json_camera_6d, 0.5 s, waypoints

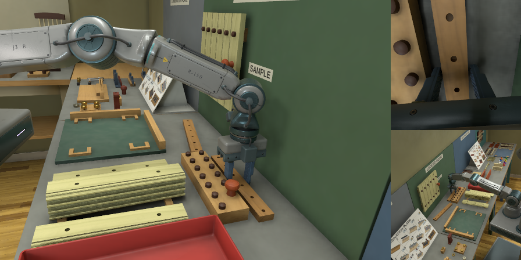R 108 129 715, -5 92 39, 95 -8 31, 42. Base. Camera 1212, 5 -92 -38
{"arm": {"position": [0.108, 0.129, 0.715], "rotation": [-0.318, -0.380, 0.868, 0.947, -0.082, 0.311], "gripper": 0.042}, "base": [0.000, 0.000, 0.000]}

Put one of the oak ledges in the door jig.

{"arm": {"position": [0.109, 0.124, 0.713], "rotation": [-0.319, -0.380, 0.868, 0.947, -0.083, 0.311], "gripper": 0.022}, "base": [0.000, 0.000, 0.000]}
